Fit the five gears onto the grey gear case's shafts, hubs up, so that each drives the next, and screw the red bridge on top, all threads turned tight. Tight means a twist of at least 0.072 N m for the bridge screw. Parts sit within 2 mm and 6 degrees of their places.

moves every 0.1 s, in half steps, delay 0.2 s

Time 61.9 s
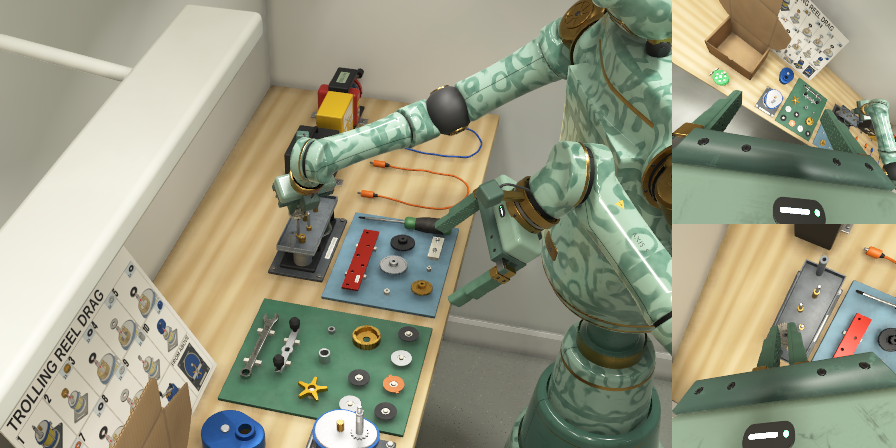C539 R483816654479586547592500540012e558765664 L543723505432573510491479597110e622719453

R500518500
R500518500
R500512500
hold
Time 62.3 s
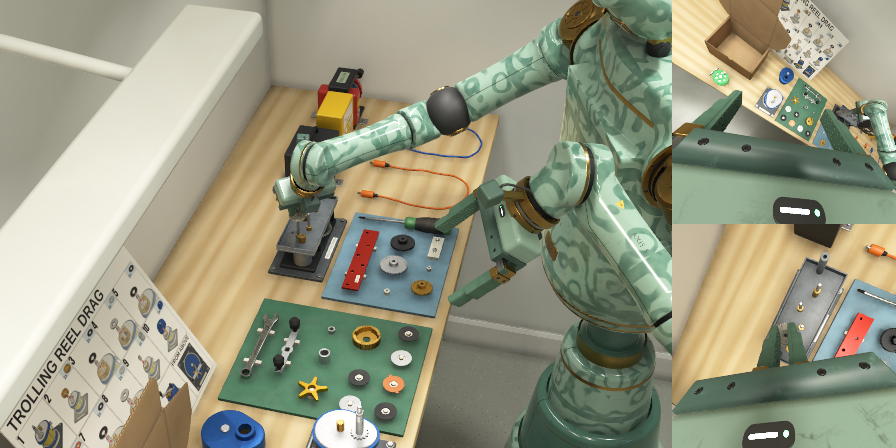C539 R483819654479586547592500540012e558765663 L543723505433573510491479597110e622719453

hold
R500500500
hold
R500502500
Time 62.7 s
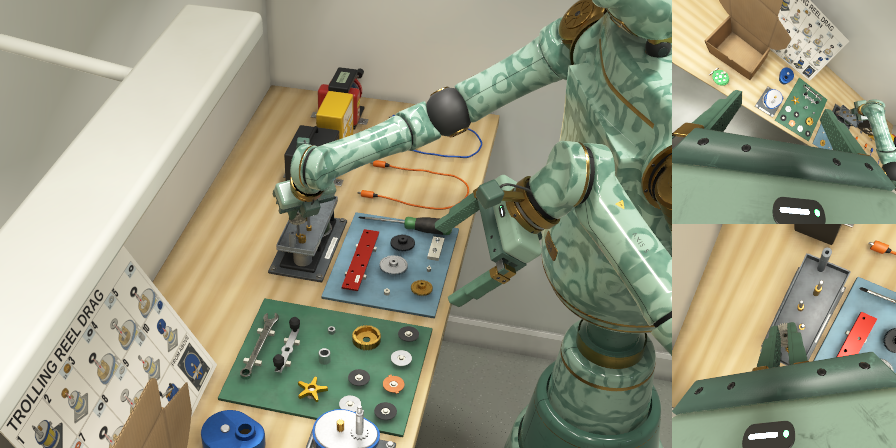C539 R483820654479586547592500540012e558766663 L543723505433573510491479597110e622719453

R500514500
R502528500
R502534500
R500534500
R500526500500500500500
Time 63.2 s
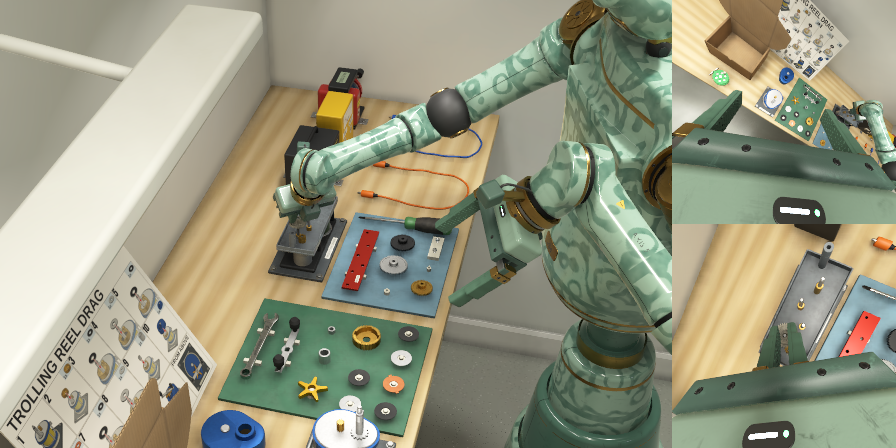C539 R483825654479586547592500540012e558766662 L543723505433573510491479597110e622719453

R500516500
hold
hold
R502500500
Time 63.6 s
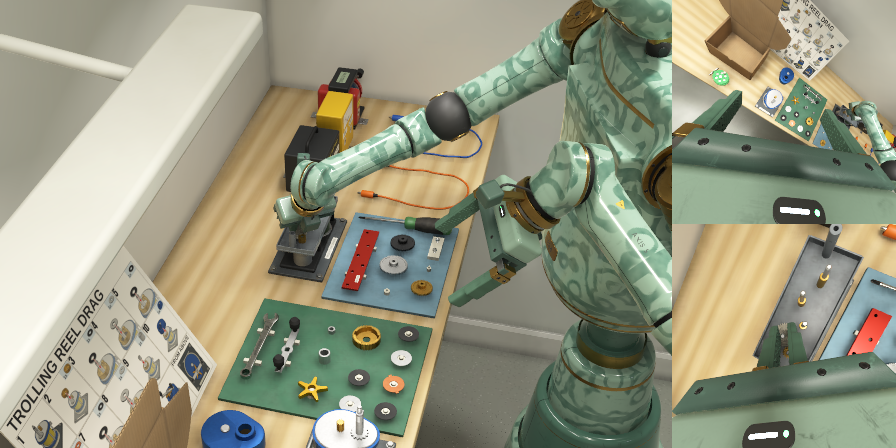C539 R483829654479586547592500540012e557766660 L543723505432573510491479597110e622719453

hold
R502500500500500500510
R500500502500500500504
hold
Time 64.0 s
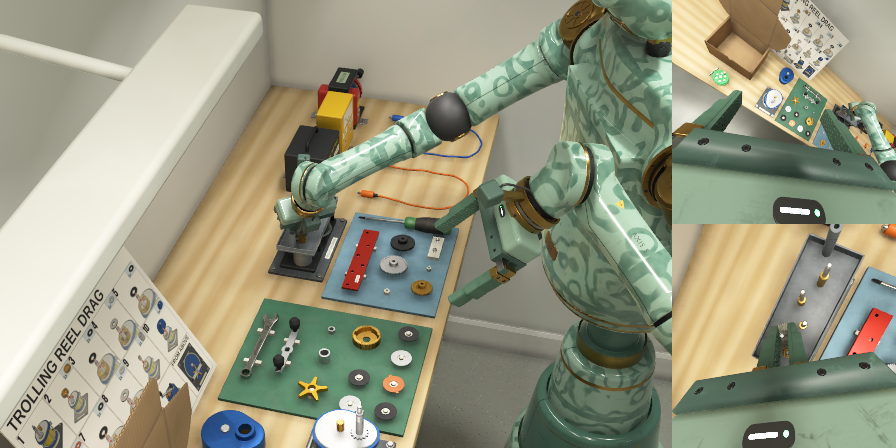C539 R483830654479585547591500540012e558766660 L543723505432573510491479597110e622719453

hold
hold
hold
hold
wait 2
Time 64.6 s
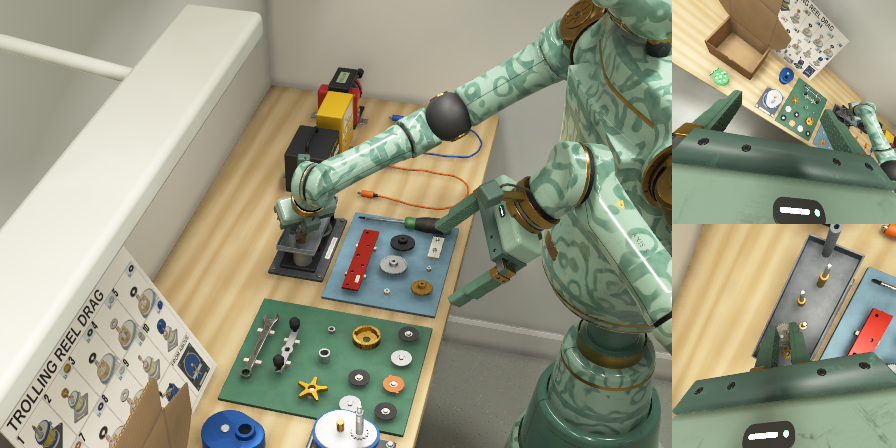C539 R483830654479585547591500540016e558766660 L543723505433573510491479597110e622719453

hold
R500480500
R500458500
R502448500
R510446497500494500500
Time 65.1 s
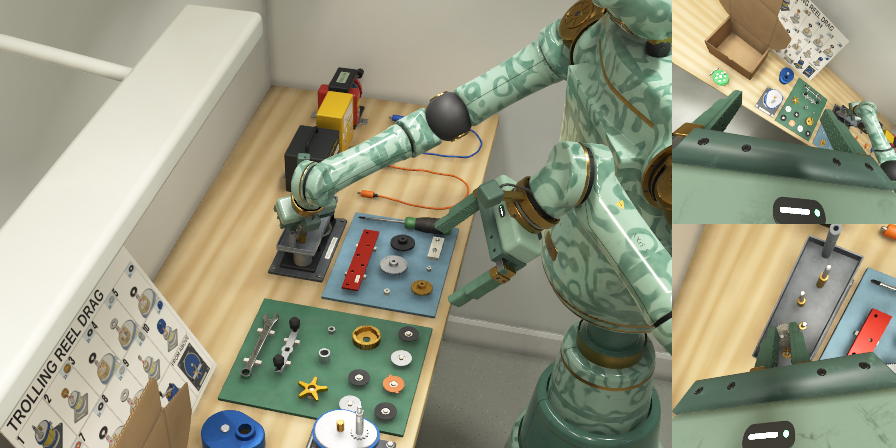C539 R483827654479586547591500540016e558766662 L543723505433573510491479597110e622719453

R533458487500476500500
R562480476502458500500
R581504468504446502500e562530574
R589522461504438502503
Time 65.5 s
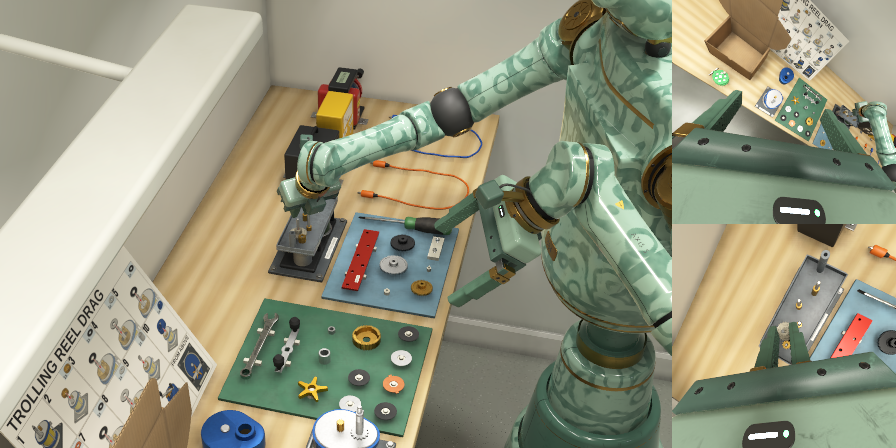C539 R486817653475586545588501548016e561768667 L543723505433573510491479597110e622719453

R594532456502436502500
R594532456502436502505
R596532456502436502500
R596532456500436502500
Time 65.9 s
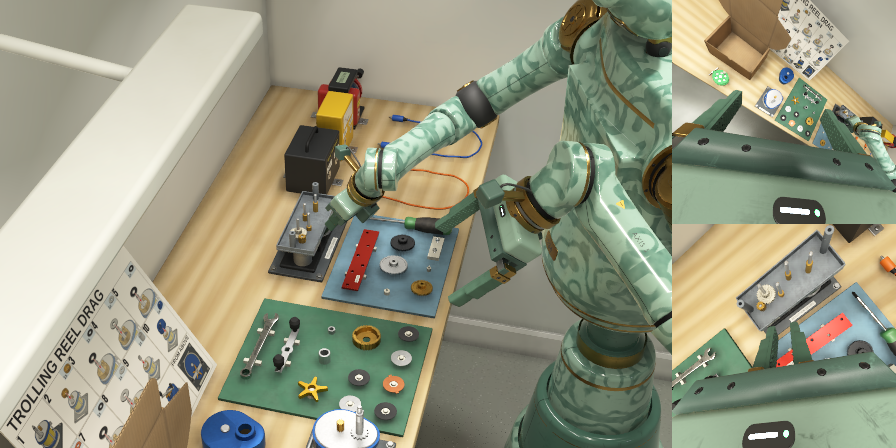C539 R508821643454584529553500585021e578773687 L543723505433573510491479597110e623719453

R598532454500436500500
R598532454500436500500
R594532454500438502500
R587532461498446502500
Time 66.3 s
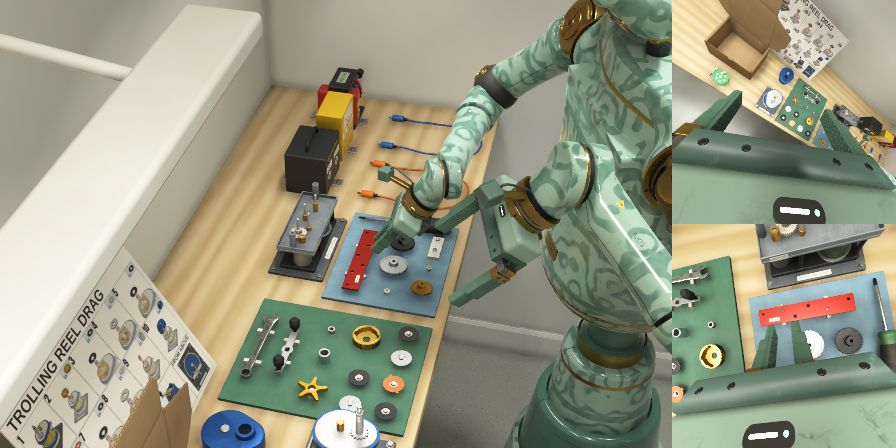C539 R529828633444583505508499600021e587770699 L543723505432573510491479597110e623719453

R558534474498464500500
R529532487500480500500
R512520495
hold
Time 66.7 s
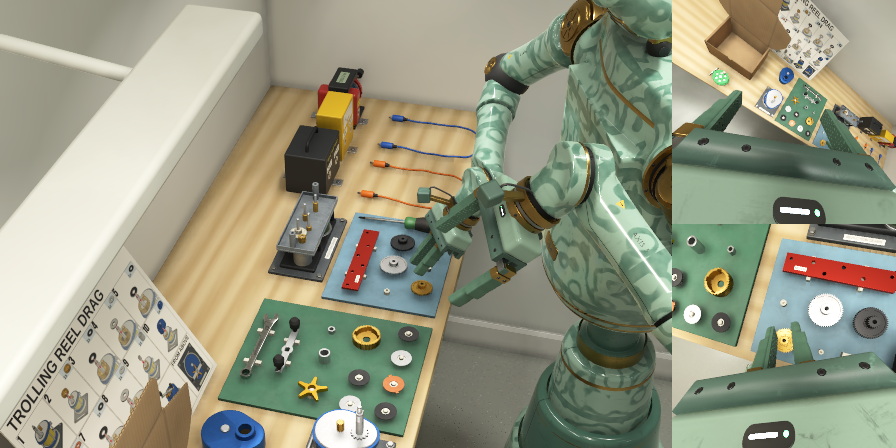C539 R544835626445582485474500597021e590769702 L544723505432573510491479597110e623719453

hold
hold
R502514500498500500500
R502528500
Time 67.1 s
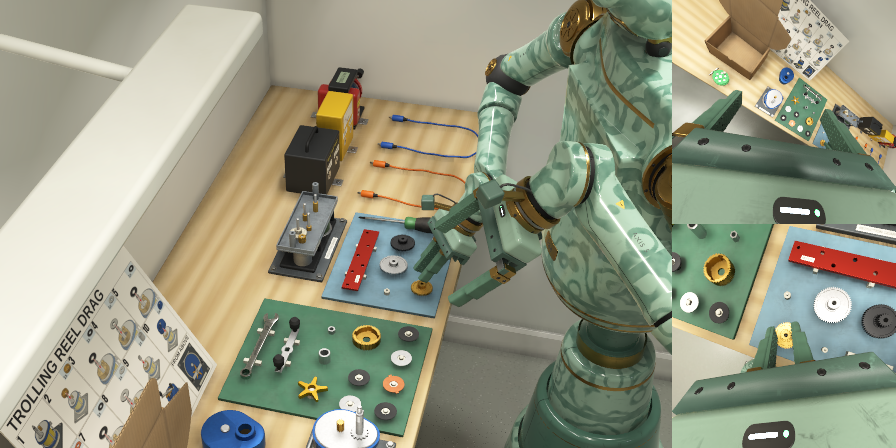C539 R545837626445582484472500596021e591769702 L543723505432573510491479597110e622719453

R502528500
R502522500
R500512500
hold
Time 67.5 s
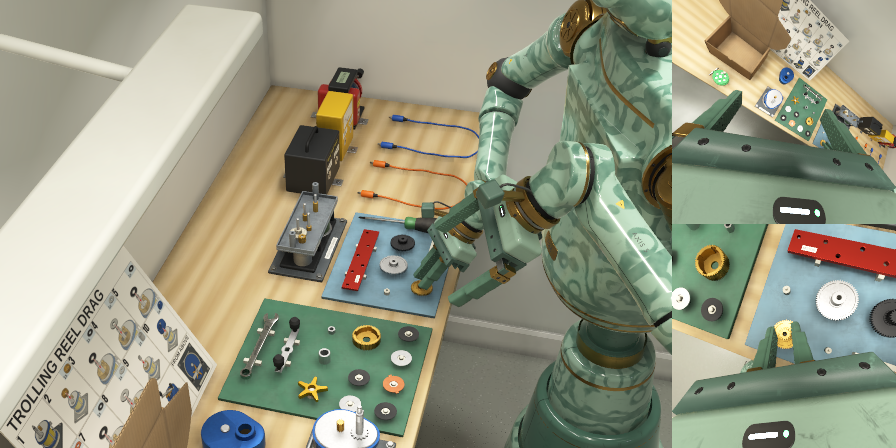C539 R545843626445582484472500596021e591771701 L543723505433573510491479597110e622719453

hold
R500500502500500500479
hold
hold
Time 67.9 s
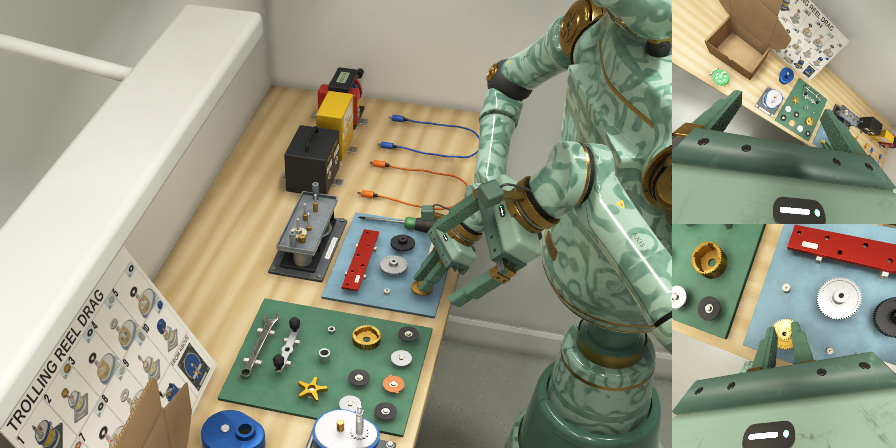C539 R545843626445582483472500596014e591771700 L543723505432573510491479597110e622719453

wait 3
R498480500
R492460505
R466450518500504500500
R439452532500508500500
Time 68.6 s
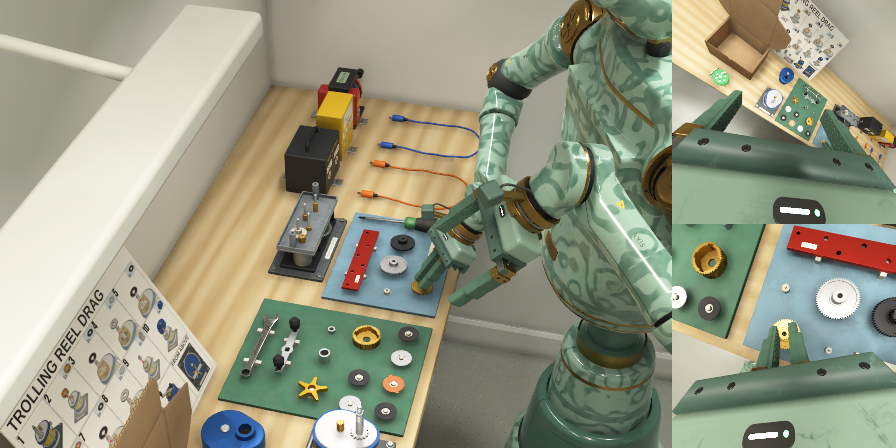C539 R545840626445582484472500596014e591769702 L543723505433573510491479597110e622719453

R420452542500510500500
R416454547500512500500
R414456547500512502500
R414456547500512502500
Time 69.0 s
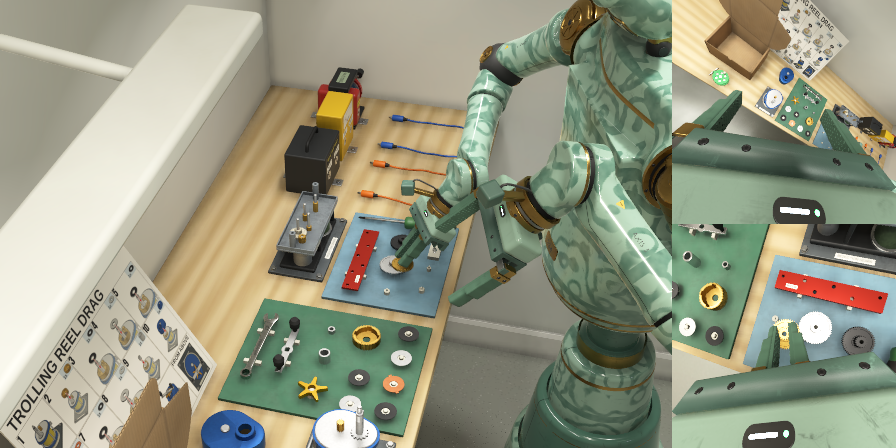C539 R531830634444582487478500598014e585761706 L543723505432573510491479597110e623719453

R414456547500512500500
R412456549500512500500
R414456547500512502500
R416458549500510502500
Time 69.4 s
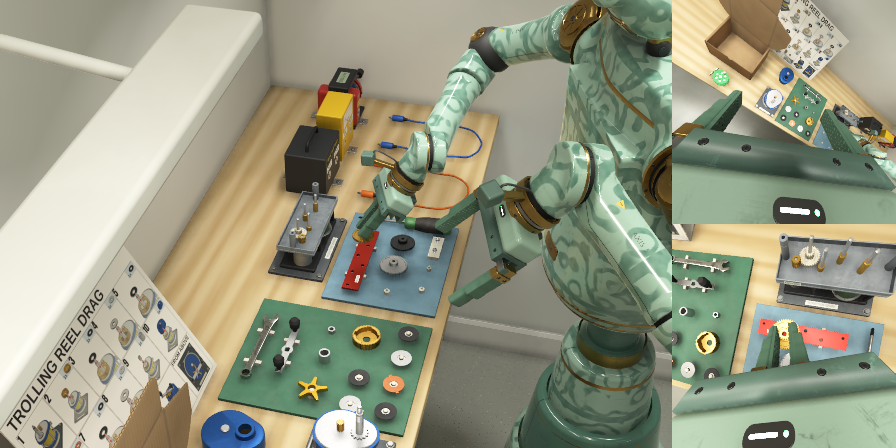C539 R511820644443582493487500599014e579754707 L543723505432573510491479597110e623719453

R420470546500510500500
R426484542500510500500
R450506527500508500500
R477522512
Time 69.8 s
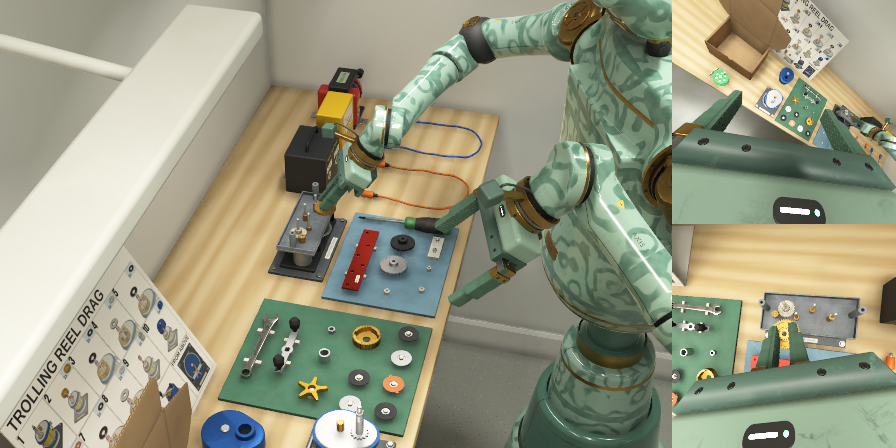C539 R495813654443582497494500600014e575751707 L543723505432573510491479597110e623719453

R494518505
R502506502500500502500
hold
hold
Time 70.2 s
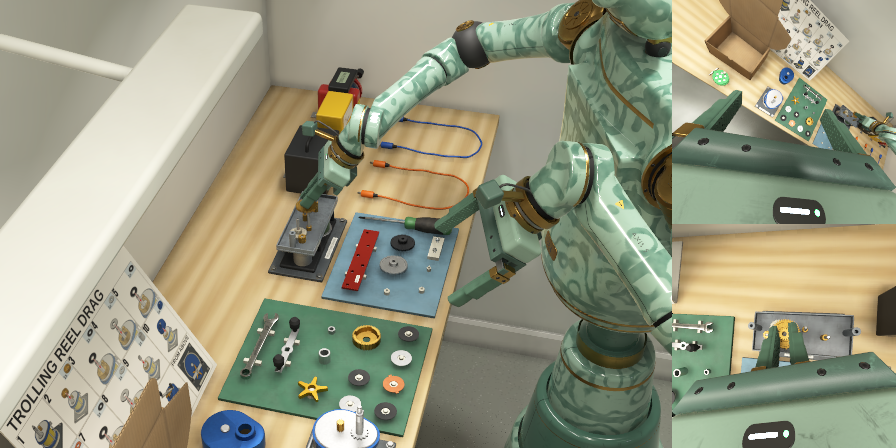C539 R487816658443582499498500600014e572752704 L543723505433573510491479597110e622719453

R502508500
R506516499
R504516500
R502514500
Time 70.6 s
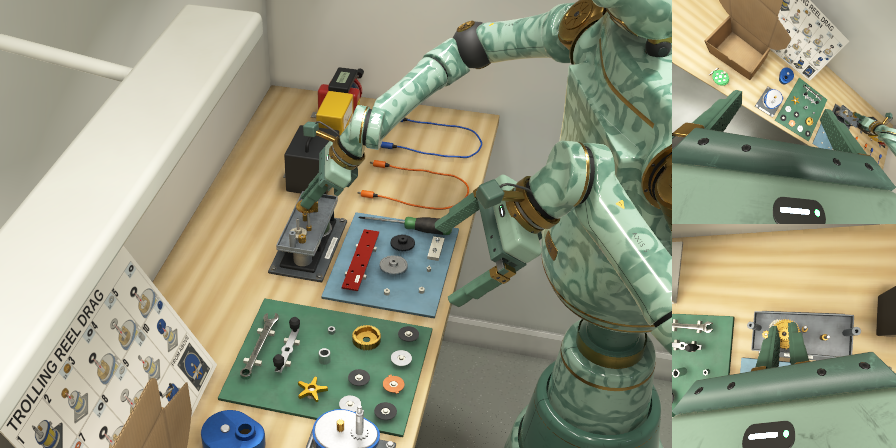C539 R488818657442582499498500600014e573753704 L543723505433573510491479597110e622719453

R502512500
R502508500
R500504500
hold
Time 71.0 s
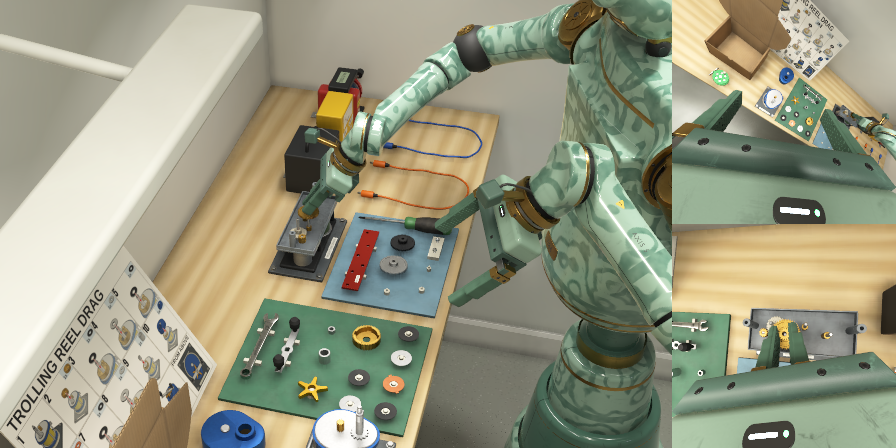C539 R488820657442582499498500600014e573754703 L543723505433573510491479597110e622719453

hold
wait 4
R500496502
hold
hold
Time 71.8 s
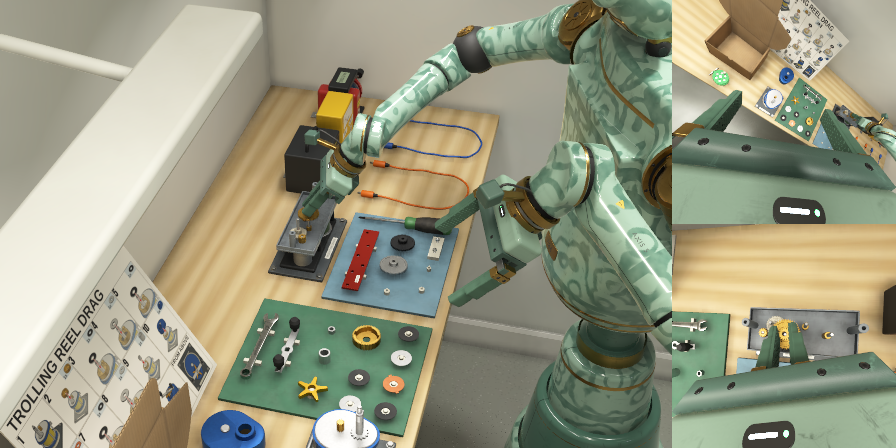C539 R488821657442582499498500600014e573754703 L543723505433573510491479597110e623719453

hold
R500502500
hold
R500502502
hold
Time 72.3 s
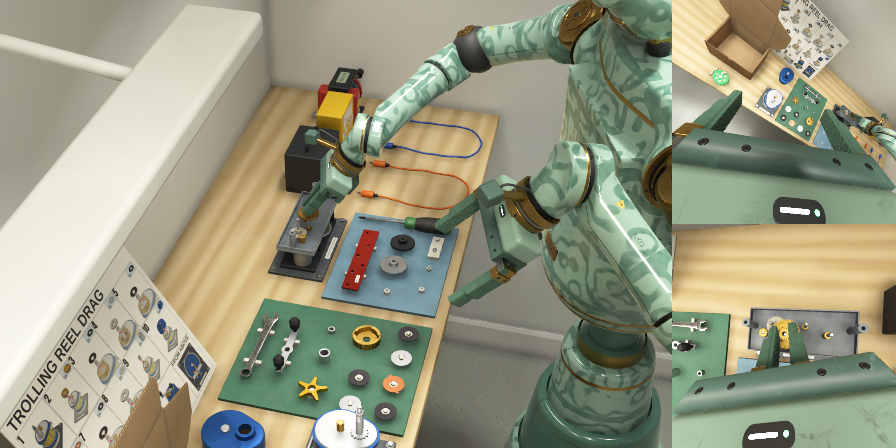C539 R488821657442582499498500600014e573754703 L543723505432573510491479597110e623719453

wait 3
R500500500
hold
hold
R502500500
R502500502
hold
R500498504
hold
R498498502
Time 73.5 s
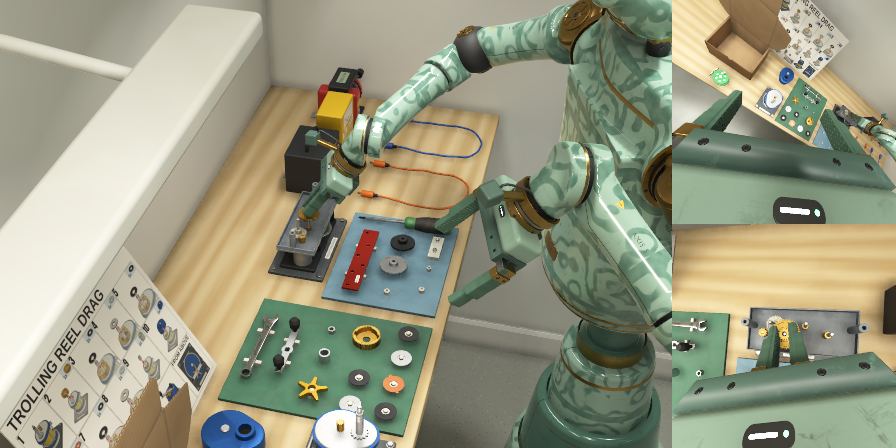C539 R488821657442582498498500600014e573754703 L543723505433573510491479597110e623719453

R498498500
hold
R500498498
R500498498500500500500
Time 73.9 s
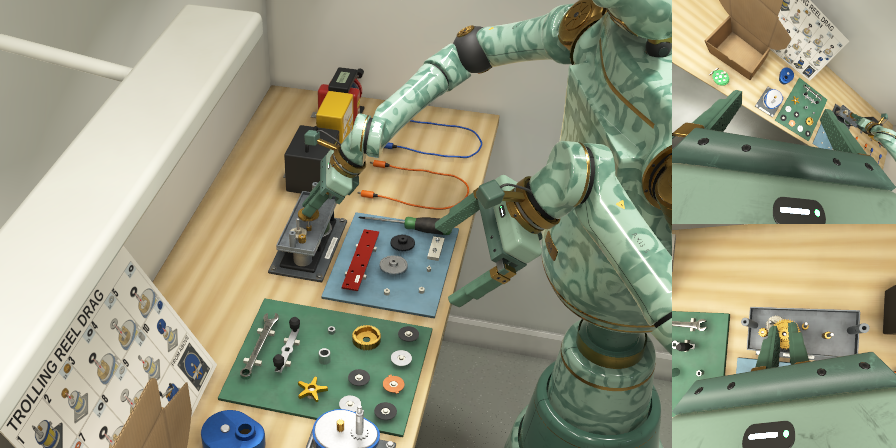C539 R488821657443582498498500600014e573754703 L543723505432573510491479597110e622719453

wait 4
R500500498
hold
hold
R500500500
hold
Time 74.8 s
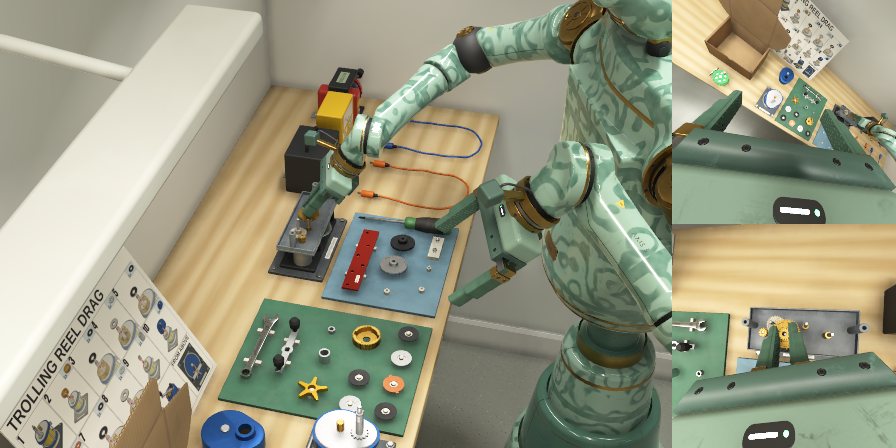C539 R488821657443582499498500600014e573754702 L543723505432573510491479597110e622719453

hold
R500510500
R502522500
R502528500
R500526500
R500518500
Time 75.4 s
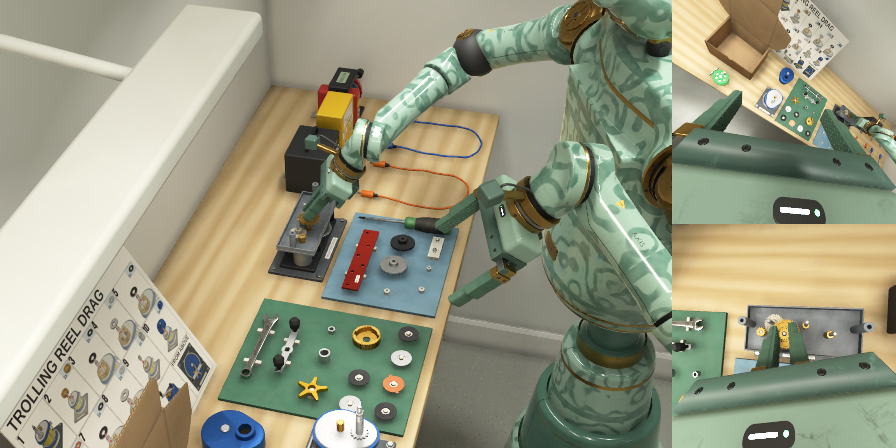C539 R488826657443582498498500600014e573756701 L543723505433573510491479597110e623719453

R502510500
hold
hold
R500500500
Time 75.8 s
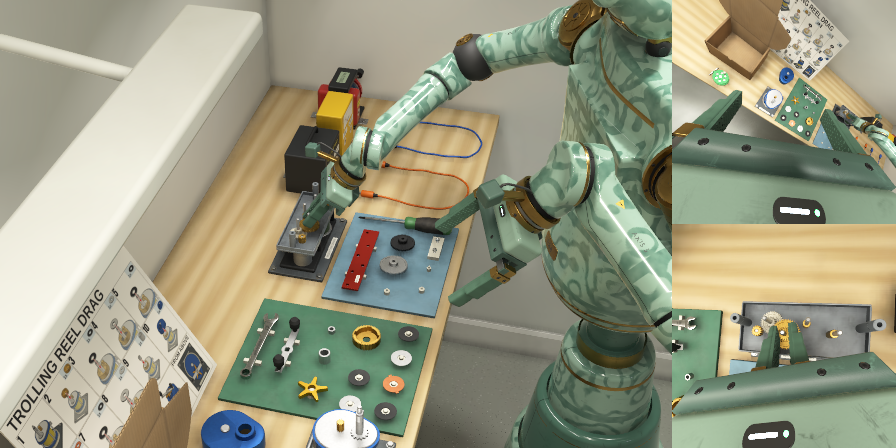C539 R488829657443582498498500600014e573757700 L543723505432573510491479597110e623719453

hold
R500500500500500500510
R500500500500500500504
hold
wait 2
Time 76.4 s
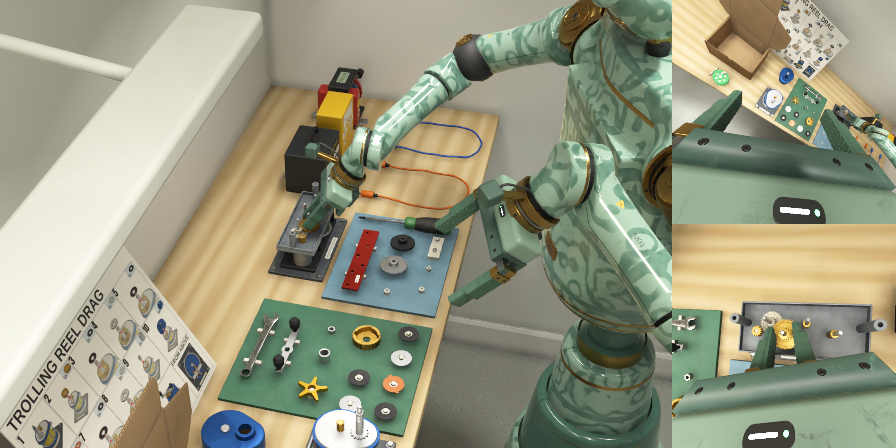C539 R488829657443582499498500600018e573757700 L543723505433573510491479597110e623719453

hold
R500482500
R504464502
R520454504
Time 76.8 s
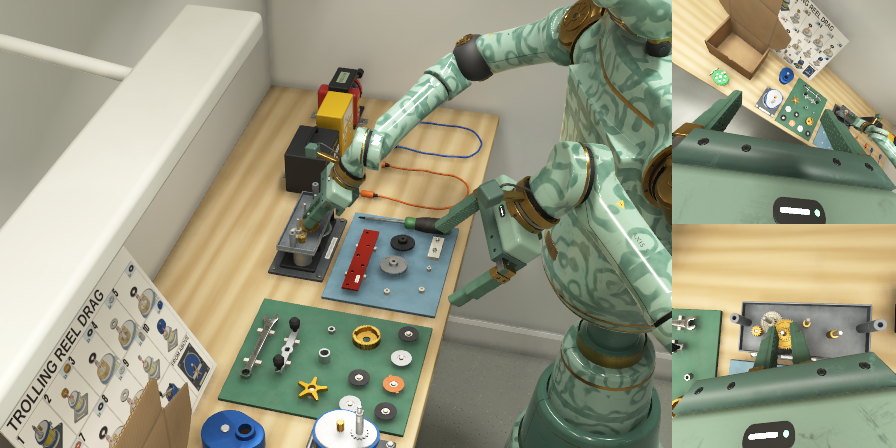C539 R488828657443582498498500600018e573757700 L543723505433573510491479597110e623719453

R542456502500500498500
R569484505500500496500
R587518507502500496504
R597534508502500496500
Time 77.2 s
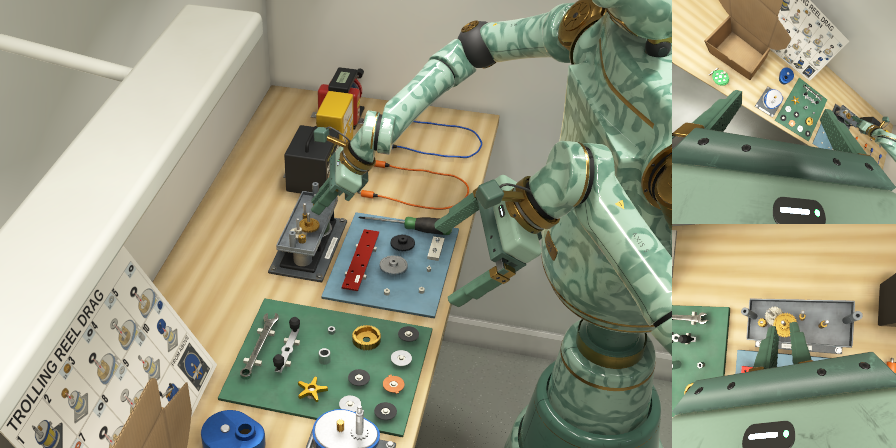C539 R497820658443582498498500600018e577752708 L543723505432573510491479597110e623719453

R597536506499500494504
R597534506
R597534506500500496500
R591534507500500496500
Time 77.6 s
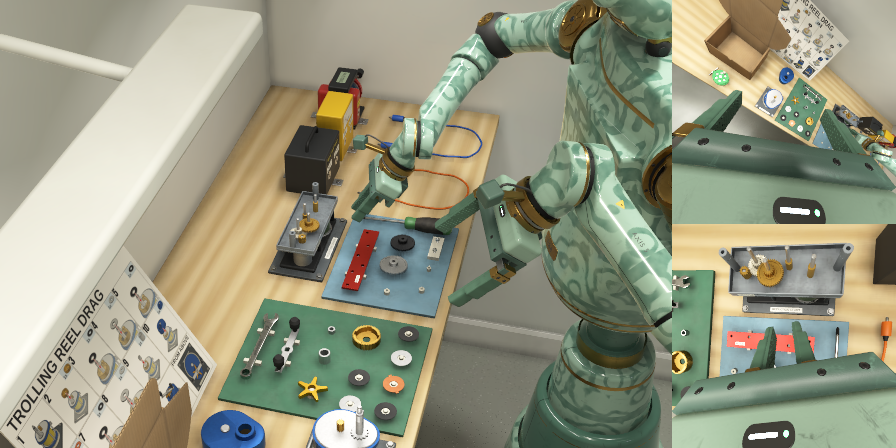C539 R516826659446584499498500600023e585751713 L543723505433573510491479597110e623719453

R579534508502500496500
R551532505
R526530501500500498500
R510518499
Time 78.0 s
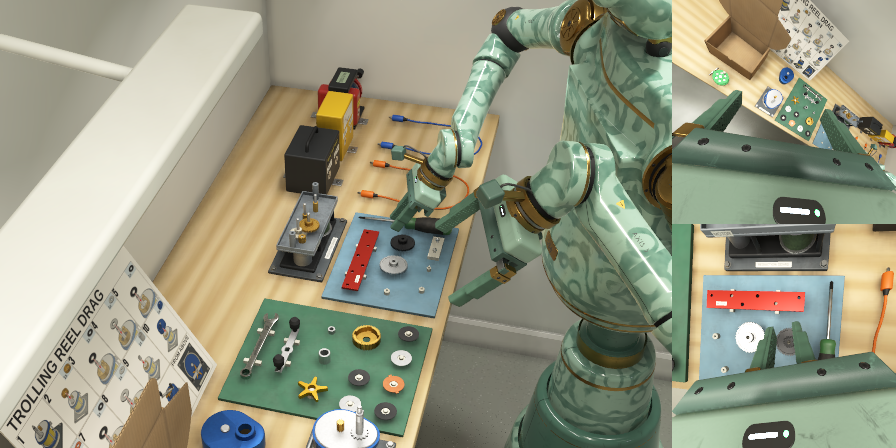C539 R535834661448585499498500600023e594751717 L544723505432573510491479597110e623719453

hold
R500500500
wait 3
R500514500500498500500
R500530500
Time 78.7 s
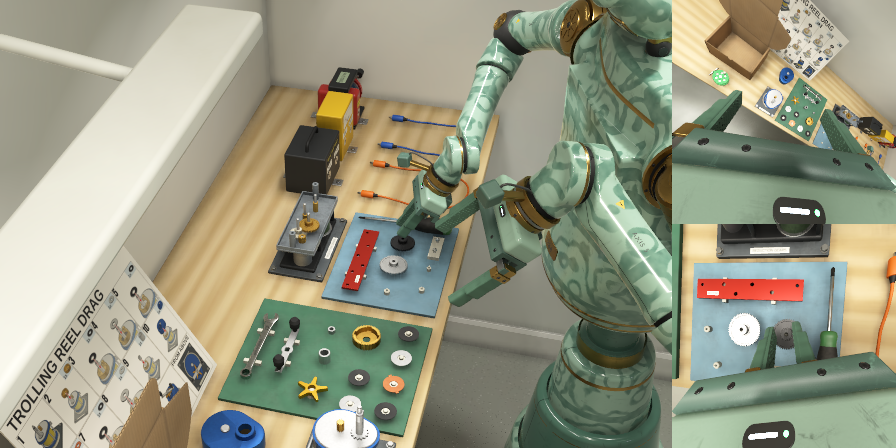C539 R537837661449586499498500600023e595752716 L543723505432573510491479597110e622719453

R502532500
R502524500
R500512500
hold
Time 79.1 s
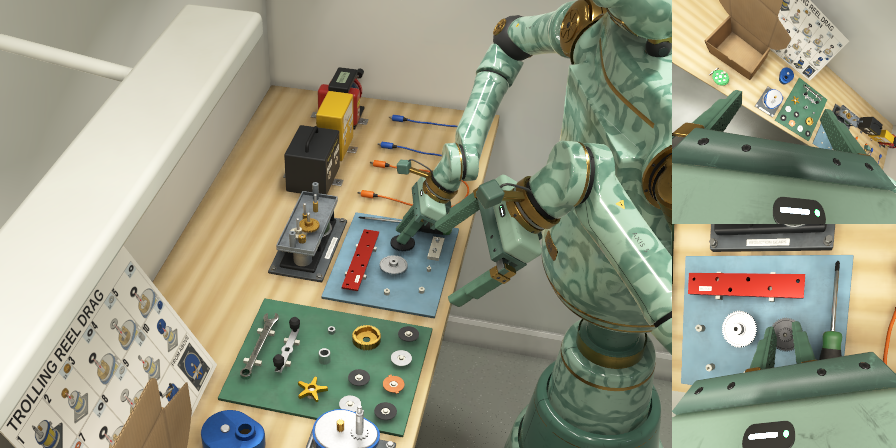C539 R537842661449586498497500600023e595755715 L543723505433573510491479597110e622719453

R502500500
R502500500500500500477
hold
hold
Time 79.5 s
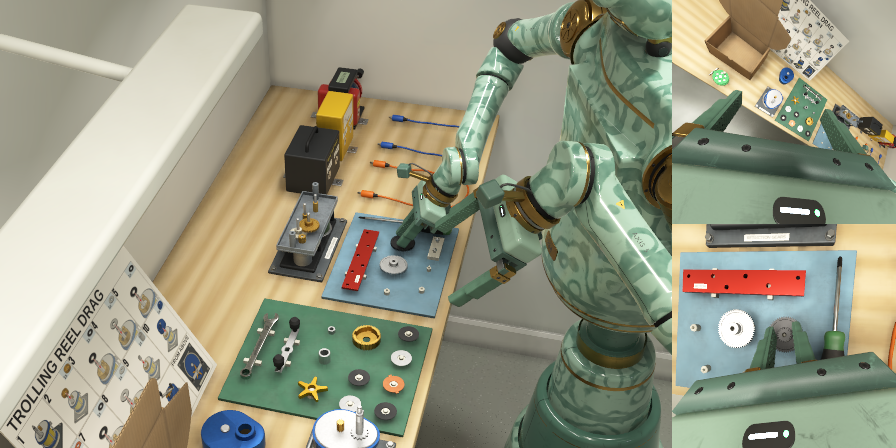C539 R537844661448586498497500600016e595756714 L543723505432573510491479597110e622719453

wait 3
R498480500
R490460501
R462450504500502500500
R434446507500506500500
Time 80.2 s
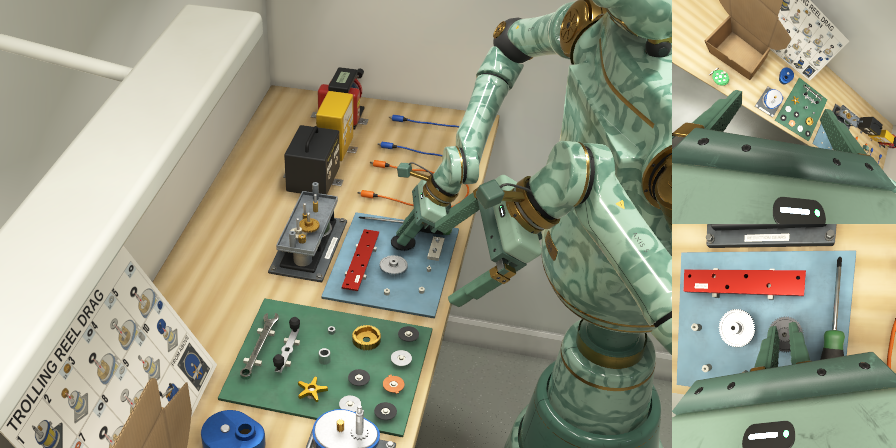C539 R537842661449586498497500600016e595755715 L543723505433573510491479597110e622719453

R418444506500506500500
R410446507500506500500
R406446509500508500500
R410446509500508500500
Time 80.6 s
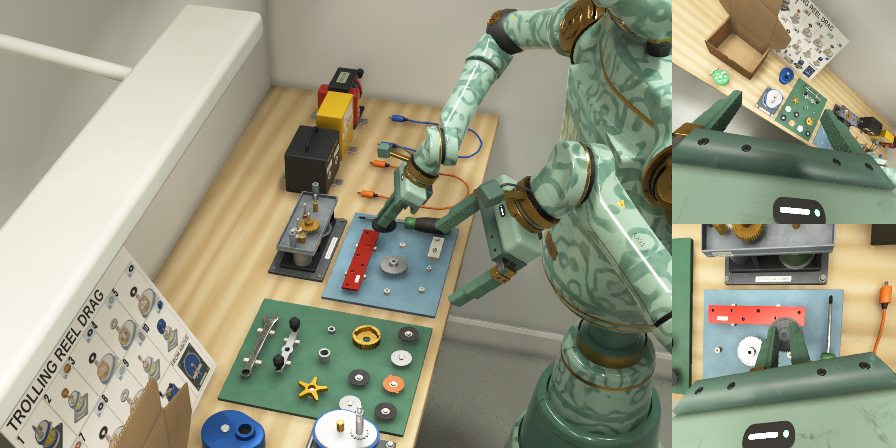C539 R521829662449586500501500600016e587750715 L543723505432573510491479597110e622719453

R408444507500508502500
R410448509500506502500
R414462509500506500500
R422482508500506500500
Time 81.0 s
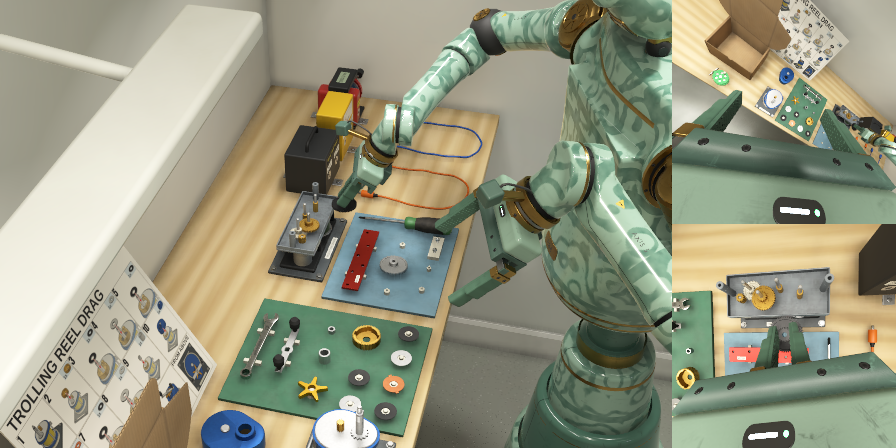C539 R503819664449586503506500600016e580749711 L543723505432573510491479597110e622719453

R446506505
R474522503500502502500
R492516501
hold
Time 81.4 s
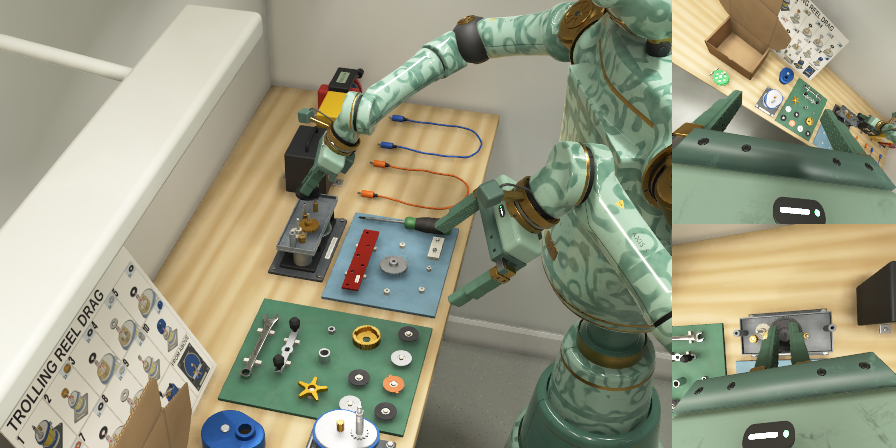C539 R486815665449586505510500600016e571751704 L543723505433573510491479597110e622719453

hold
hold
hold
hold
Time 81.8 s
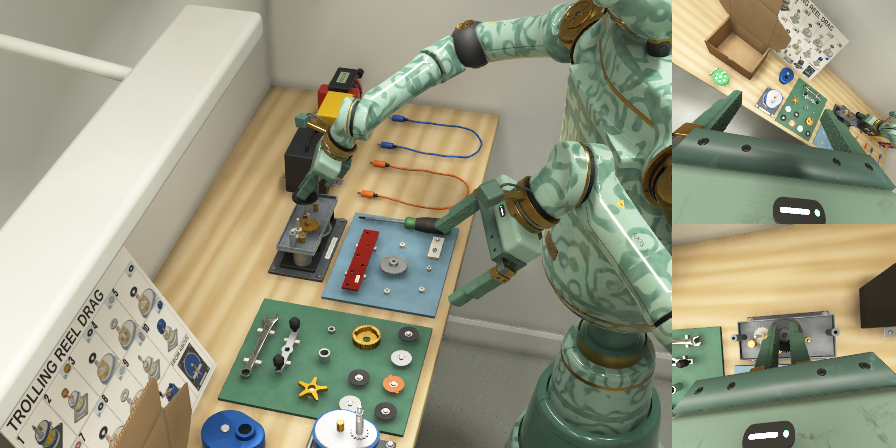C539 R486817665449586505510500599016e571751703 L543723505433573510491479597110e622719453

R502500502
hold
R500500502
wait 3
R500510500
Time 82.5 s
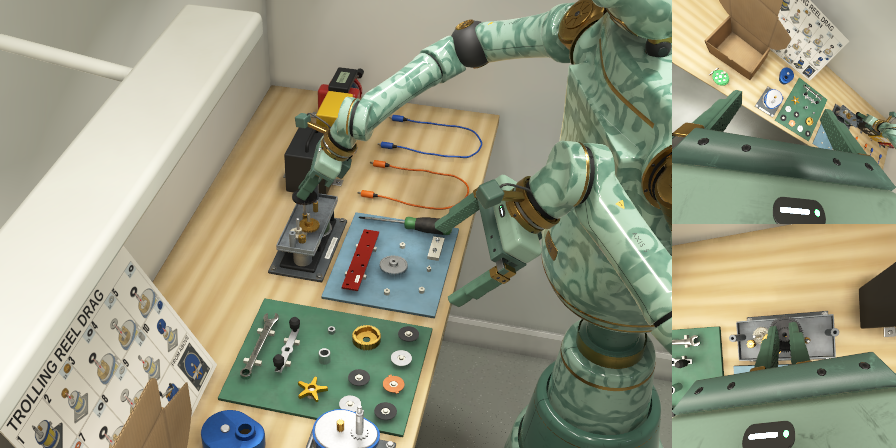C539 R486817666449586505510500599016e571751703 L543723505433573510491479597110e622719453

R500518498
R502518498
R502514500
hold
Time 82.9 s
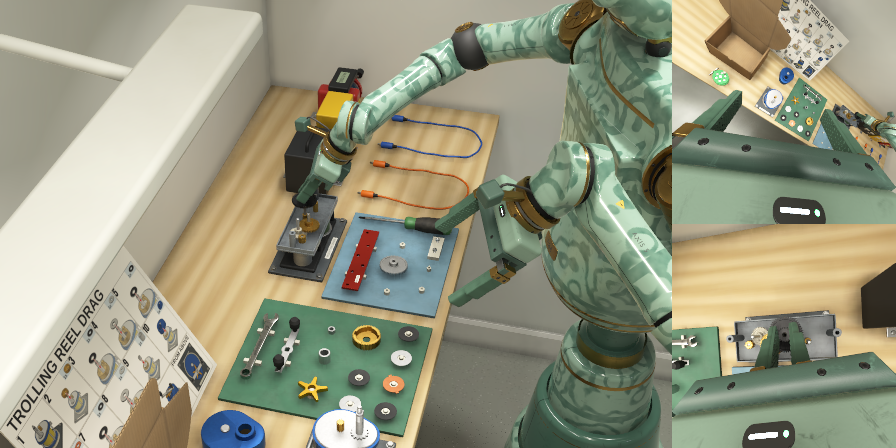C539 R486820666449586505510500599016e571753702 L543723505433573510491479597110e623719453

R500502500
R500500500500502498500
hold
hold
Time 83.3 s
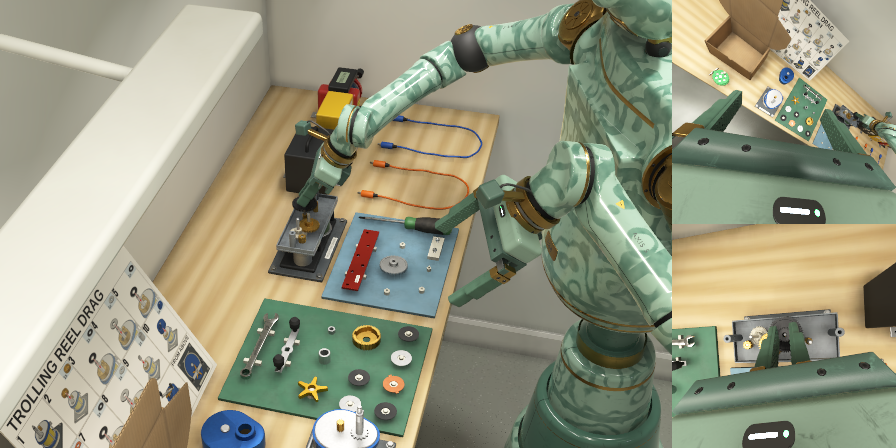C539 R486821666449586505510500599016e571753702 L543723505432573510491479597110e623719453

R500514500
R500530502
R500530502
R500520502
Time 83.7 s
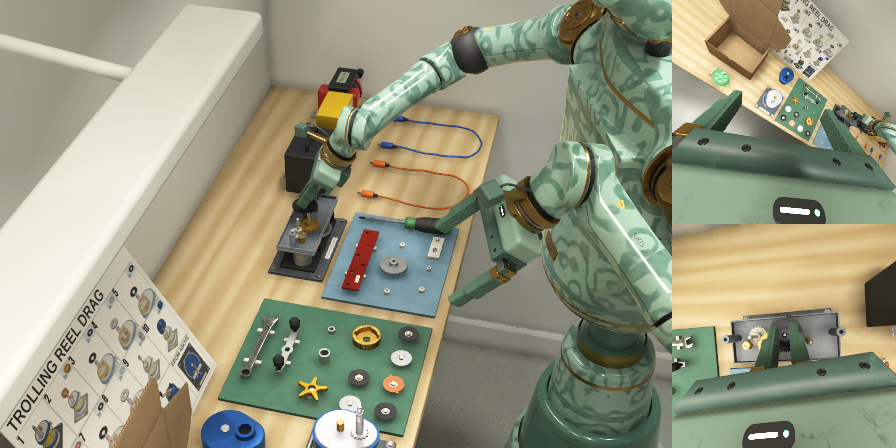C539 R486824666449586506511500599016e571754701 L543723505432573510491479597110e623719453

hold
hold
hold
R500500502500500500510
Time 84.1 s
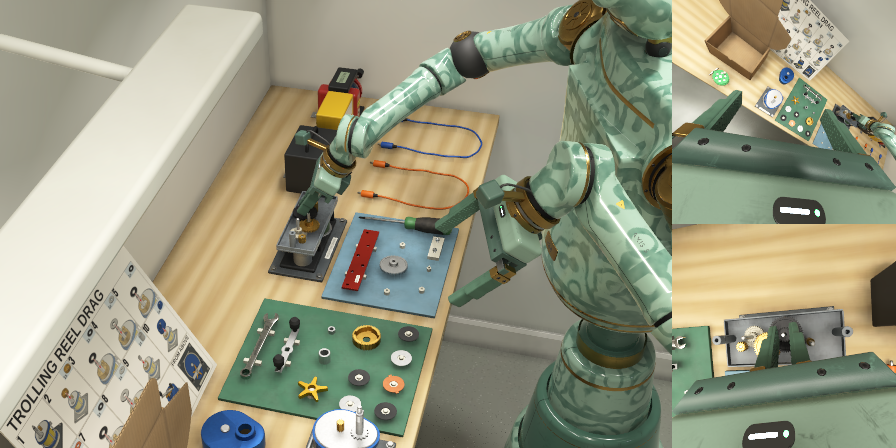C539 R486827665449586505511500599016e571756700 L543723505432573510491479597110e623719453

R500500502500500500505
hold
hold
hold
hold
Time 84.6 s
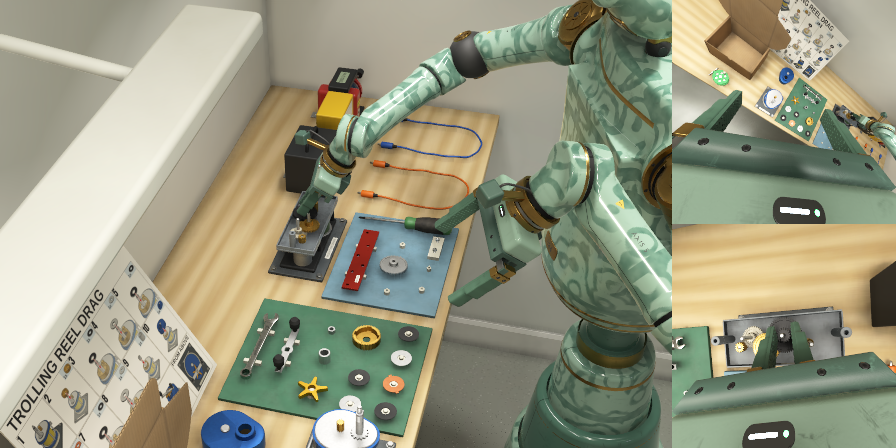C539 R485827666449586505511500599021e571756700 L543723505433573510491479597110e622719453

R502480498
R504460498
R517450492500496500500
R538452480500492500500
R563484468500490500500
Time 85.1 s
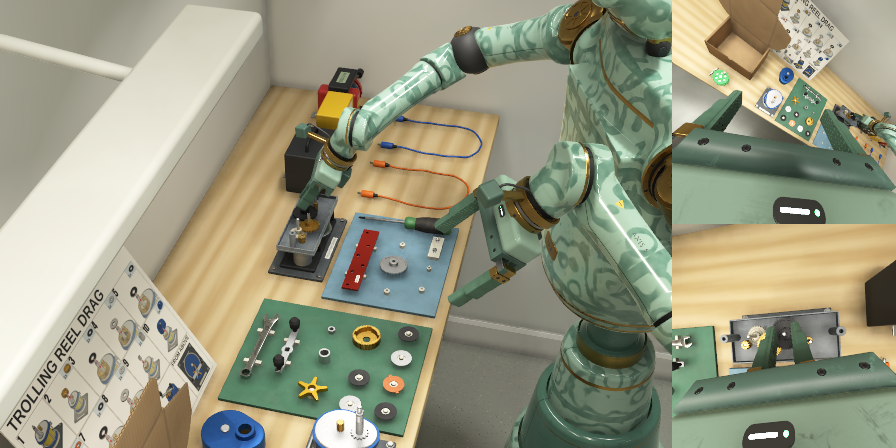C539 R487820665449586505510500600021e572753703 L543723505433573510491479597110e622719453

R584522457500488500503
R592540455500484500500
R592542455500484500500
R592542457500486500500
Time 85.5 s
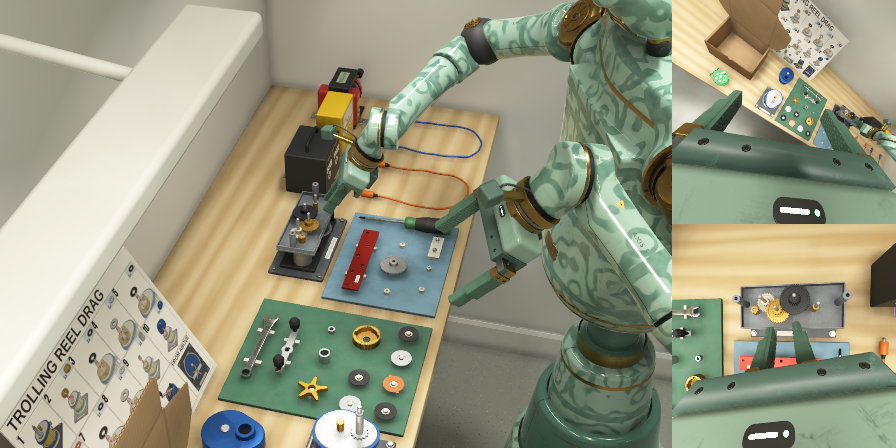C539 R502821658449586501502500600024e577752707 L543723505433573510491479597110e623719453

R590540455500486500500
R586540457500484500500
R578538460500486500500
R556538472500492498500
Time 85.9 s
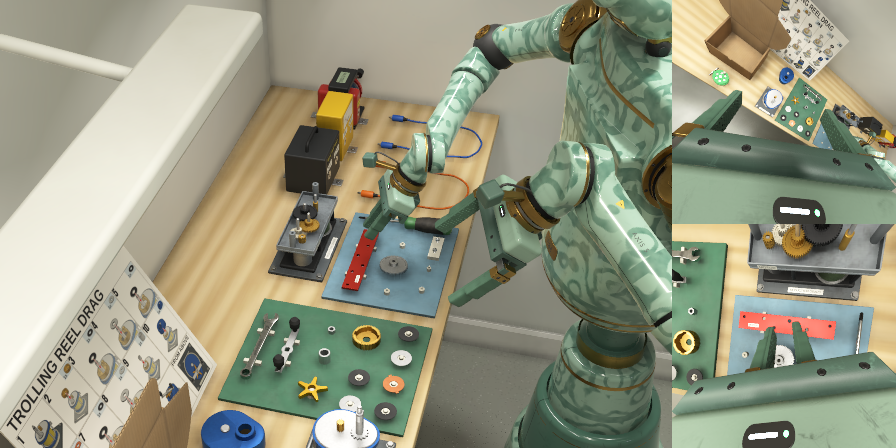C539 R524831647449586494489500599024e585757709 L543723505433573510491479597110e622719453

R527534487500496498500
R510520495
R504506500
hold
